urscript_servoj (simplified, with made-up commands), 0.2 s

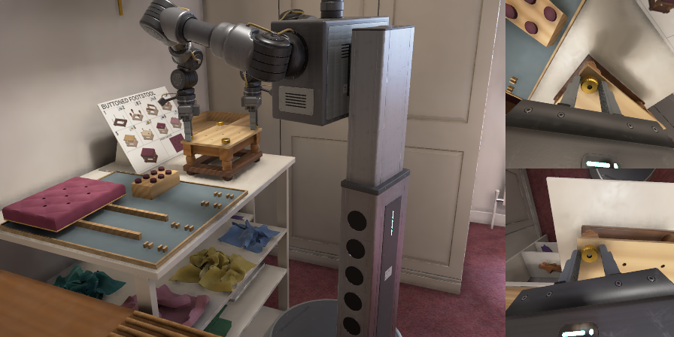R joints 100 16 -111 110 -69 3 151, 465 -119 148, 0 0 -100, -52 85 0, 36. L joints 108 10 -130 92 -53 17 -148, 556 137 149, 0 0 -100, 66 -75 0, 36. Torso joints 774. Base. Camera -684 1167 575, 63 -70 -33, -75 -66 -3
right: servoj([1.7489, 0.2833, -1.9425, 1.9281, -1.2100, 0.0538, 2.6441])
right: rq_move(171)
left: servoj([1.8836, 0.1807, -2.2662, 1.5983, -0.9266, 0.2919, -2.5816])
left: rq_move(172)
set_torso([0.774])
set_base([0.000, 0.000, 0.0000])

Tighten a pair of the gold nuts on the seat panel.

right: servoj([1.7485, 0.2822, -1.9427, 1.9260, -1.2099, 0.0540, 2.6429])
set_base([0.000, 0.000, -0.0001])
